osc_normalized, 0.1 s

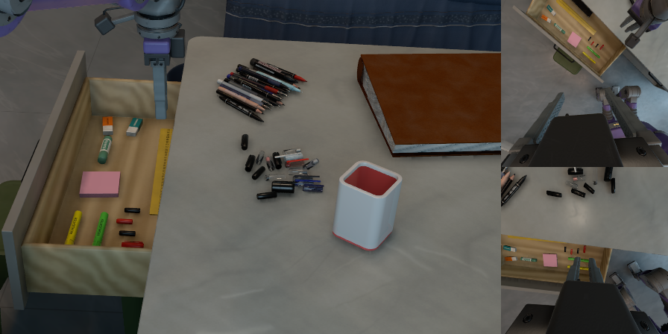R 563 74 300, 3 -1 -100, -68 -73 -1, 16. L 400 248 533, 0 0 -100, 0 -100 0, 80. Camera -150 -820 979, 59 57 -57, 72 -70 5

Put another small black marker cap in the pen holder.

[-0.043, 0.100, -0.086, 0.005, 0.008, -0.015, 0.60, 0.000, 0.000, 0.000, 0.000, 0.000, 0.000, -1.00]
